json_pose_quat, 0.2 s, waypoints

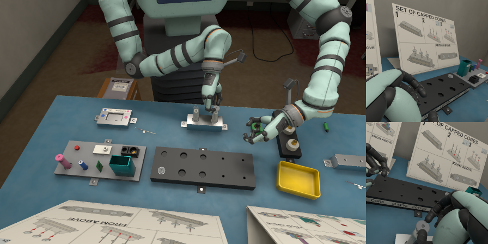R 403 57 99, 28 26 -93, 75 -66 4, 7, tips 15 24 90, 15 52 92, 5 37 56. L 497 119 107, -42 -71 -56, -86 50 1, 16, tips 14 -19 90, 14 -59 92, 5 -36 62. Camera 818 -95 618, -59 7 -81, 12 99 -1
{"right": {"position": [0.403, 0.057, 0.099], "rotation": [0.061, -0.891, -0.410, -0.183], "gripper": 0.007, "thumb": [0.015, 0.024, 0.090], "index": [0.015, 0.052, 0.092], "middle": [0.005, 0.037, 0.056]}, "left": {"position": [0.497, 0.119, 0.107], "rotation": [0.407, 0.441, -0.766, 0.231], "gripper": 0.016, "thumb": [0.014, -0.019, 0.090], "index": [0.014, -0.059, 0.092], "middle": [0.005, -0.036, 0.062]}}

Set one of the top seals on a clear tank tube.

{"right": {"position": [0.403, 0.057, 0.098], "rotation": [0.060, -0.892, -0.411, -0.179], "gripper": 0.005, "thumb": [0.015, 0.026, 0.089], "index": [0.016, 0.049, 0.090], "middle": [0.006, 0.037, 0.055]}, "left": {"position": [0.497, 0.120, 0.106], "rotation": [0.406, 0.442, -0.766, 0.231]}}
